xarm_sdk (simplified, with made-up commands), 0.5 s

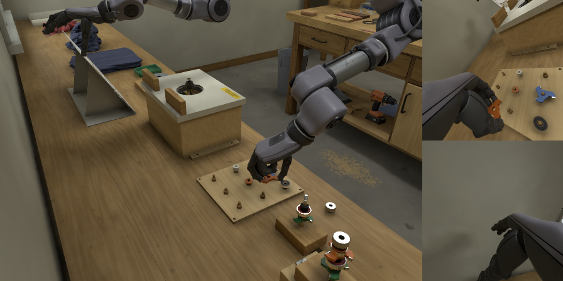R 680 -173 1189, 58 -12 -80, 67 -50 56, 96, tips 15 -12 123, 26 105 124, 5 106 125, -16 106 122, -40 102 103. L 348 398 934, -1 1 -100, -77 63 1, 33, tips 15 -21 124, 22 -69 126, 5 -68 125, -12 -41 57, -27 -39 52. Base. Camera 795 920 1463, -40 -75 -53, -87 49 -3
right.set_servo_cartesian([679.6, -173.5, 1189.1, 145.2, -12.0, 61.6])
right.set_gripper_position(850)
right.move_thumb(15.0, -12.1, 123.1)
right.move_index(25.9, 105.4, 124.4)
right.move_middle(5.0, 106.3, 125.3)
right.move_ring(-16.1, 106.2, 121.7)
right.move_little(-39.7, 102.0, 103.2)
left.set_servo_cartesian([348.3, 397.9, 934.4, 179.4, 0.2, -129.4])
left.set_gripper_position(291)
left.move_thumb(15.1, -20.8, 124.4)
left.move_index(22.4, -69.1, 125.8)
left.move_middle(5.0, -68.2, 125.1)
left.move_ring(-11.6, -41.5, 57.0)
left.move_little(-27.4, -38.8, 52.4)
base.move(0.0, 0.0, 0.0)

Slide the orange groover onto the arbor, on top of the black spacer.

right.set_servo_cartesian([679.9, -173.6, 1189.3, 145.1, -12.0, 61.5])
left.set_servo_cartesian([348.5, 460.7, 989.0, 180.0, 0.2, -93.0])
left.set_gripper_position(140)
left.move_thumb(17.2, -38.0, 120.4)
left.move_index(21.4, -60.6, 123.8)
left.move_middle(5.0, -60.2, 122.2)
left.move_ring(-11.6, -42.4, 56.0)
left.move_little(-27.5, -40.1, 50.8)
base.move(0.0, -0.1, 0.0)
